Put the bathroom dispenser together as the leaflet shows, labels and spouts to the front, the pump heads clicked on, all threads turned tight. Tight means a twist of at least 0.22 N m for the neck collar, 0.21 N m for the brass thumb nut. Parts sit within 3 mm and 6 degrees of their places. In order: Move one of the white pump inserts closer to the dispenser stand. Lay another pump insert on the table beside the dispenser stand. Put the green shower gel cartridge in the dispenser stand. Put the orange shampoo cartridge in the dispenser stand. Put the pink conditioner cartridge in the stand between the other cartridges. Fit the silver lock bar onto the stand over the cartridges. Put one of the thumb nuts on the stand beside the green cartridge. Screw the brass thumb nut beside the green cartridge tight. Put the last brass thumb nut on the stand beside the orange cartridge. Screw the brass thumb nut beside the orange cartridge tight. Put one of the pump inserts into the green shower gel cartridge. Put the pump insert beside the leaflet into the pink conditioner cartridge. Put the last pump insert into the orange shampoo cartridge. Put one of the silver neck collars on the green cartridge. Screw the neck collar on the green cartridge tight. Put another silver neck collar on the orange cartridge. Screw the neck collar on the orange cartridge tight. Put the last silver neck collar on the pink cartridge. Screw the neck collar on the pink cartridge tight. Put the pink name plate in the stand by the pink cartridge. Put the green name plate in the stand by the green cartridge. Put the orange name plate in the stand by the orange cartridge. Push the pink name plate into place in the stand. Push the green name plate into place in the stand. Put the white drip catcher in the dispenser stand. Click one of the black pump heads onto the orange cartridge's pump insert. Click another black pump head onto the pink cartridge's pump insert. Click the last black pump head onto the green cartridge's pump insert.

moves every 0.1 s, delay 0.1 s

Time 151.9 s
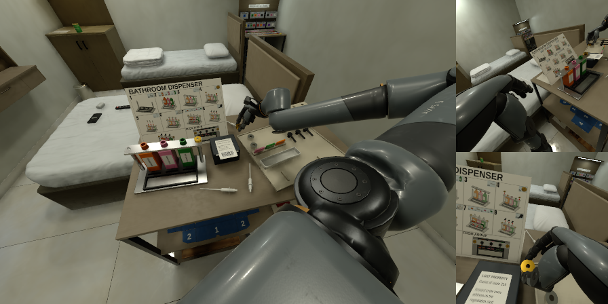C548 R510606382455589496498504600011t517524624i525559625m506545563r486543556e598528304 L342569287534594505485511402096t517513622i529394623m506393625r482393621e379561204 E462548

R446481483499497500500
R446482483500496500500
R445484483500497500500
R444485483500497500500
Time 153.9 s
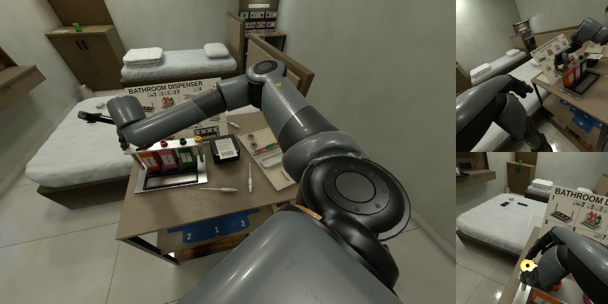C548 R407601349458589484478507597011t519524624i525560625m506545563r486543556e523544343 L342568287534594505485511402096t517513622i529394623m506393625r482393621e379560204 E462548

hold
Rt503513497
hold
hold
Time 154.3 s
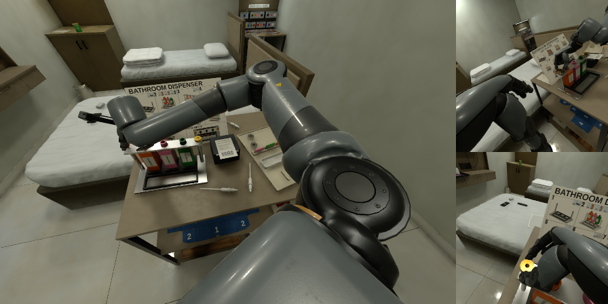C548 R407601349458589484478507597013t520523624i525560625m506545563r486543556e524544343 L342568287534594505485511402096t517513622i529394623m506393625r482393621e379560205 E462548

R501502501503500500500e500498500
R502505501505500501500e500499500
R502506500504500501500
R501507500
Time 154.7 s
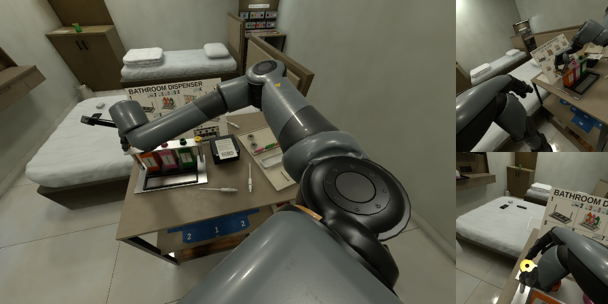C548 R408603349457590489478502598013t520523624i525560625m506545563r486543556e523544343 L342569287534594505485511402096t517513622i529394623m506393625r482393621e379561205 E462548

R500505500t501514497
Rt501515497i499486495
Rt501518496i499484494
Rt501516496i499485494
Rt501518496i498483494
Rt502520495i499481492
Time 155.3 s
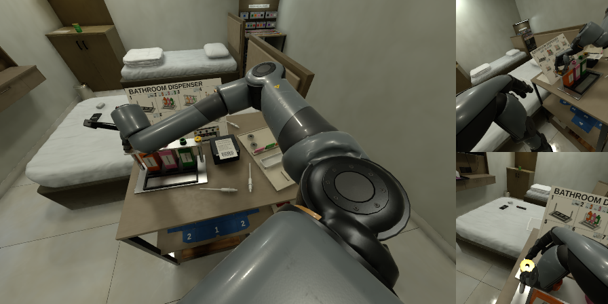C548 R408604349457590489478501598012t519523624i525560625m506545563r486543556e523545343 L342569287534594505485511402096t517513622i529394623m506393625r482393621e379561205 E462548

Rt502523494i498479491
Lr500502500
Lr502520501
Lr504551488
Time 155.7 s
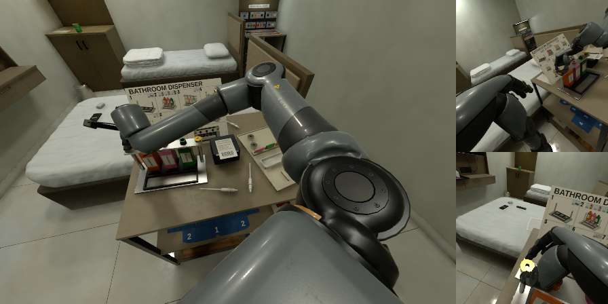C548 R408604349457590489478501598012t519524624i525560625m506545563r486543556e523545343 L342569287534594505485511402096t517513622i529394623m506393625r482393621e379561205 E462548

Lr505563459
Lr503546449
hold
hold
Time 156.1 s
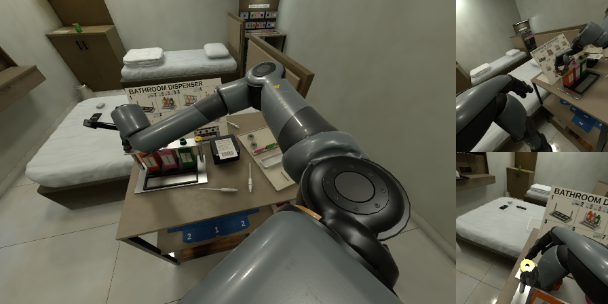C548 R408604349457590489478501598012t519524624i525560625m506545563r486543556e523545343 L342569287534594505485511402096t517513622i529394623m506393625r487458587e379561205 E462548

Lr500501494
Rt502517496i499484494 Lt500498501i500502501m500503500r500499496
Rt500506499i499494498 Lt500492502i499508501m500508500
Rt500499500i500501500 Lt500489502i499511501m500512500r500499498
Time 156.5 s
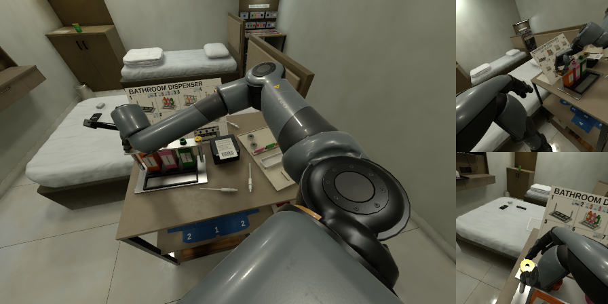C548 R408604349457590489478501598012t519524624i525560625m506545563r486543556e523545343 L342569287534594505485511402096t517513622i529394624m506393625r487461569e379561205 E462548

Rt500499500i500501500 Lt500489501i499511500m500512500
Rt500498500i500502500 Lt500488500i499511500m500512500
Rt500498500i500502500 Lt500490500i499512500m500512500
Rt500495500i501507500m500500502r500499502 Lt500489500i499512500m500512500
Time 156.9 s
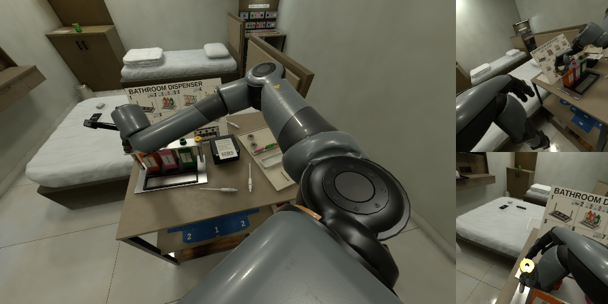C548 R408605349457590489478502598015t519522624i525562625m506545563r486543556e523545343 L342569287534594505485511402075t517499624i528408625m506408625r487460567e379561205 E462548

Rt499495500i501509500m500500506r500499505 Lt500488500i499512500m500512500
Rt499498500m500498507r500499505 Lt500489500i499512500m500512500
Rt498502500m500499508r500499505 Lt500490500i500505500m500505500
Rt499504500r500499505 Lt500493500i500505500m500505500
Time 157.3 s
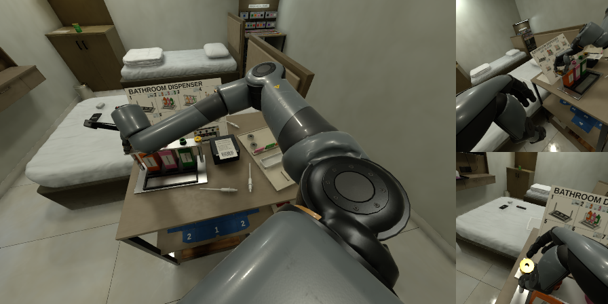C548 R408605349457590489478502598023t518517624i526570625m506544568r487542560e523545343 L342569287534594505485511402046t517486624i526423625m506422625r487460567e379561204 E462548

Rm500501504r500499505 Lt500498500
Rr500499504 Lt500501500i500501500m500501500
Rm500500502 Lt500493498i500505499m500504499r500500499
Rt499501500 Lt500498500i500501500m500501500r500499500
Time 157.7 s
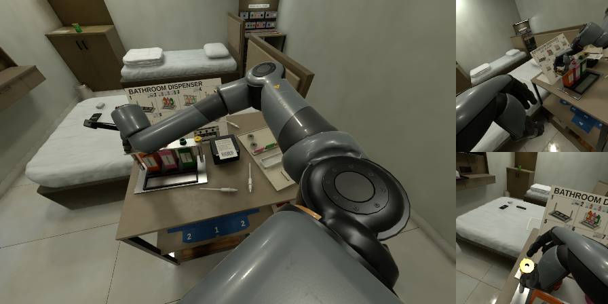C548 R408605349457590489478501598020t517521624i526571625m506544574r487541566e523545343 L342569287534594505485511402037t517481624i526427625m506427625r487460567e379561204 E462548

R501500499 Lt500493499i500503499m500503499r500500499
R501500498 L502500501500499500500t500502500i500498500m500499500r500500501
L508503507499493500500t500502500
R501498499 L515506513497485501500
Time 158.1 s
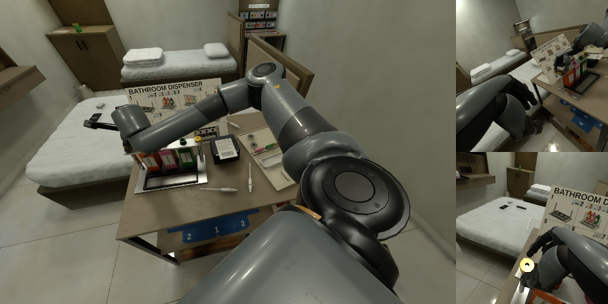C548 R408605349457590489478501598019t517522624i526572625m506544575r487540567e523545343 L343569287534594505486511402029t517476623i526430624m506429624r487460566e379561204 E462548

R503490499 L522508519496478501500
R506482500500499500500 L527510524495474501500
R518483504501497500500 L530511527495472502500
R531488508503494500500 L530512528496472502500
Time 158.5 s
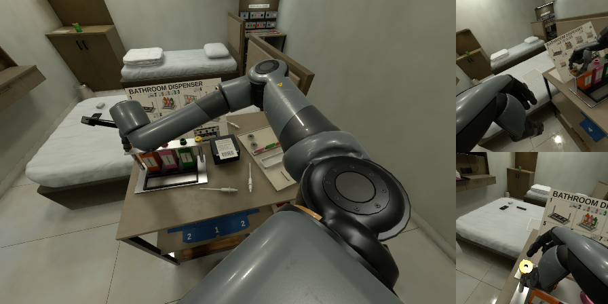C548 R409600349457590489478501598019t517522624i526572625m506544575r487540567e525544343 L351572295530595509516504401034t517479623i526428624m506428624r487460567e380564196 E462548

R543491512504491500500e549489500 L531512528496472501500
R551493514505489500500e559489496 L531512528495471501500
R554494514505489500500e561490490 L530511527495471501500
R555495514505489499500e560489484 L529511527495471501500
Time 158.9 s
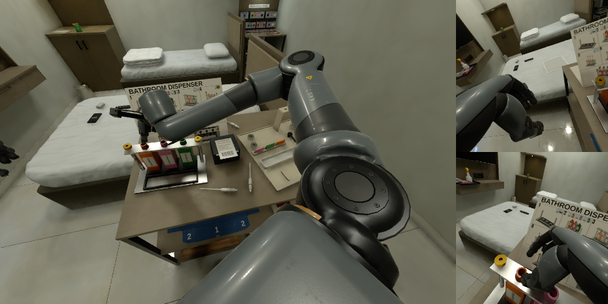C548 R427596353458590489466495594019t517522624i526572625m506544575r487540567e546540343 L364578307522597513556498417034t517479623i526428624m506428624r487460567e380565197 E462548

R554495513505489499500e558489478 L528512527495471502500
R554494513505489500500 L527511528495471502500
R554495514504489500500 L528512528495471501500
R554494514504489499500 L529512528495471501500
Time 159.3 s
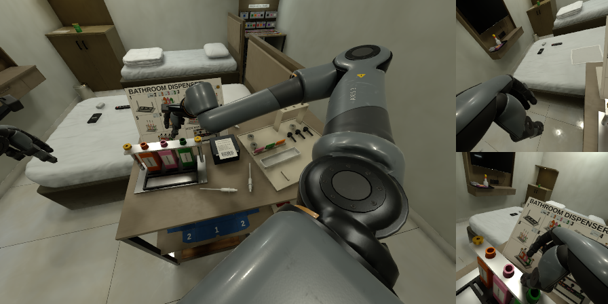C548 R451593359460591490451488586019t517522624i526572625m506544575r487540567e571535333 L376583319514598512586494449034t517479623i526428624m506428624r487460567e381566215 E462548

R553494514505489499500 L529512528495471502500
R552494513505490500500 L529512527495472502500e524491554
R550495513504490499500 L527512526495473501500e525480549
R548495513504490499500 L525511525495474501500e529477546
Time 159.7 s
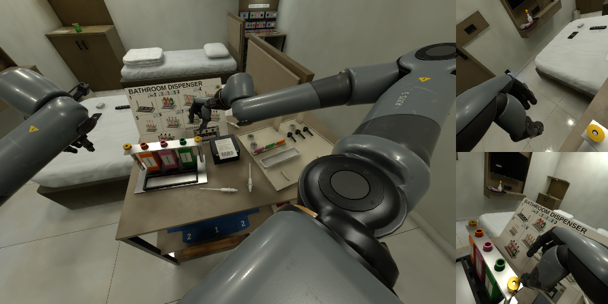C548 R474591365462592490437483576019t517522624i526572625m506544575r487540567e589530317 L389588332506599509599494491034t517479623i526428624m506428624r487460567e389565240 E462548

R547495512505490499500 L524511525496475501500e533473544
R547495511505490499500 L524511524496476501500e538471541
R548495511504490499500 L522509522496478501500e544475539
R551494512504489499500e513511480 L519507519497481501500e545484532
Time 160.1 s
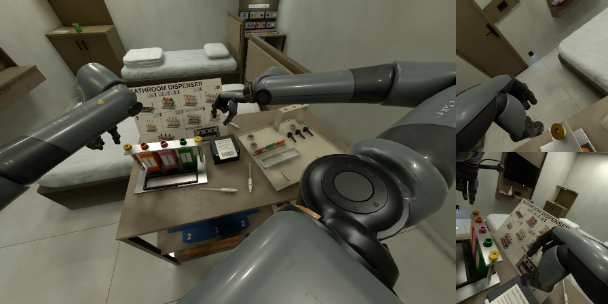C548 R496589371464593491427478565019t517522624i526572625m506544575r487540567e598529304 L400594342502600503595497530034t517479623i526428624m506428624r487460567e404554260 E462548

R553494512504488499500e511515484 L513505513498487501500e537492522
R553494511504488499500 L505502505499494501500
R552494512505488499500 L500500500
R549495511504489499500
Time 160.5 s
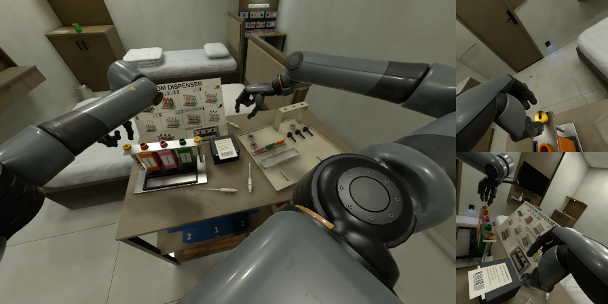C548 R519586377465593492418474551019t517522624i526572625m506544575r487540567e603534296 L405596348499600499587501549034t517479623i526428624m506428624r487460567e419549270 E462548

R543496510503491499500
R533497508503493499500
R521498505502495499500
R509499502
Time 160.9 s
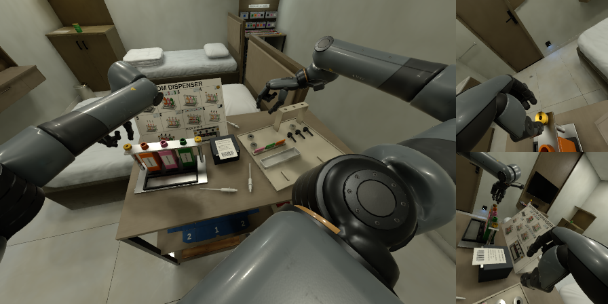C548 R537584381466594493412471537019t517522624i526572625m506544575r487540567e604537295 L405596348499600499587501549034t517479623i526428624m506428624r487460567e419549270 E462548

hold
L499500500
hold
hold
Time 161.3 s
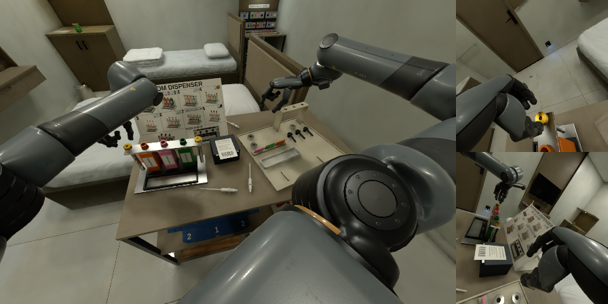C548 R540584382467594493411472535019t517522624i526572625m506544575r487540567e604537296 L405596348500600500587501549034t517479623i526428624m506428624r487460567e419550270 E462548

L502507500e500499500
L503515499499500499500e501498500
L502518499e501500501
L501516500e501499500
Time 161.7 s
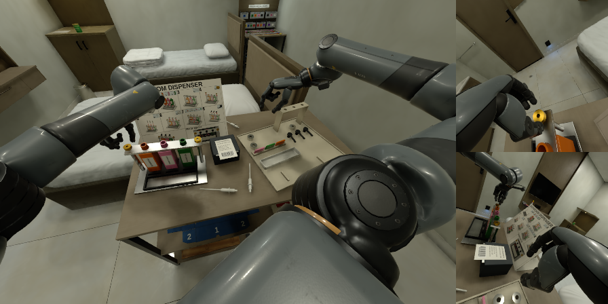C548 R540584382467594493411472535019t517522624i526572625m506544575r487540567e604537296 L406599348500600499587500549034t517479623i526428624m506428624r487460567e420549270 E462548

L501510500e501497500
Le500500500
hold
hold
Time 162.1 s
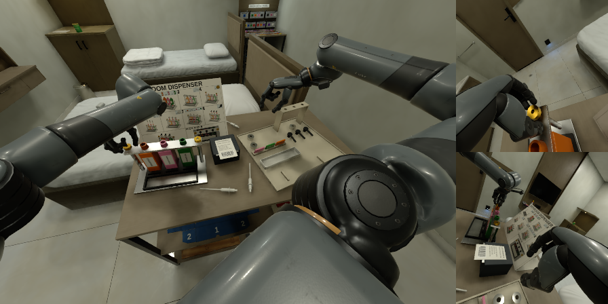C548 R540584382467594493411472535019t517522624i526572625m506544575r487540567e604537296 L406604348500600499587500549034t517479623i526428624m506428624r487460567e420549270 E462548

L499500500500495500500t500499500i500501500m500501500e507498503
Re500502500 L499500500500490500500t500496500r500500499e515496507
L500500500500488500500t500499500
L501499500500488500500t500495499i500501500m500502500
